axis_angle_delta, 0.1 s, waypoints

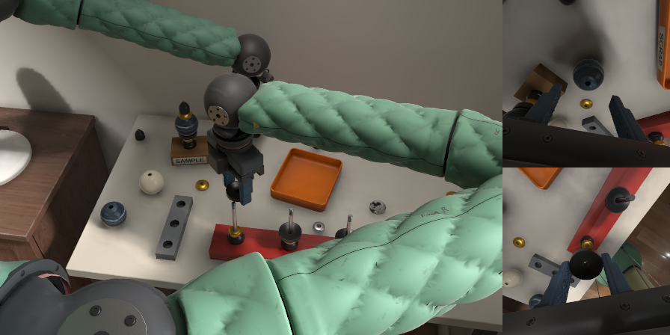R 549 -203 177, 0 0 -100, -63 -78 0, 44. L 776 -116 87, -20 17 -97, -63 -78 0, 70. Base. Camera -78 -430 913, 67 21 -71, 28 -96 -2

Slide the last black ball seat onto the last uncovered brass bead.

right position: -0.9 0.7 -0.5; rotation: 0.47 -0.63 -0.61 0.6; gripper: 3.4
left position: 0.0 0.0 0.0; rotation: 0.16 0.50 0.85 0.9
